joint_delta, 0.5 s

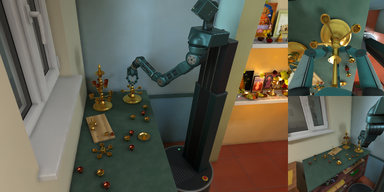R joints 69 38 80 10 -79 166, 296 -510 168, 0 0 -100, -59 81 0, 22, tips 0 -21 153, 16 9 152, -16 9 152. Torso joints 680. Base. Camera 980 967 1019, -41 -75 -51, -89 46 3

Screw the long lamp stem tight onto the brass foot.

R547575348768355015508t500496500i503502501m497502500 B500500500
